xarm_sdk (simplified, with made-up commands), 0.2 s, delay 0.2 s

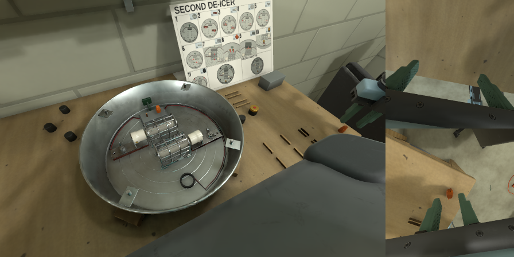R 266 -607 52, 1 -1 -100, -79 -61 0, 32. L 342 412 149, 0 -1 -100, 0 -100 1, 110. Base. Head -26 52. Camera 192 -33 415, 56 -27 -78, -43 -90 0
right.set_servo_cartesian([265.8, -607.5, 52.3, -179.9, -0.6, -52.1])
right.set_gripper_position(250)
left.set_servo_cartesian([342.2, 411.9, 149.0, 179.4, 0.0, 0.1])
left.set_gripper_position(850)
base.move(0.0, 0.0, 0.0)
head.move(-25.7, 51.7)

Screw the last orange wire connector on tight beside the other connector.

right.set_servo_cartesian([266.4, -608.3, 23.5, -179.9, -0.6, -54.1])
left.set_servo_cartesian([342.2, 411.8, 149.0, 179.4, 0.0, 0.1])
head.move(-25.6, 51.7)
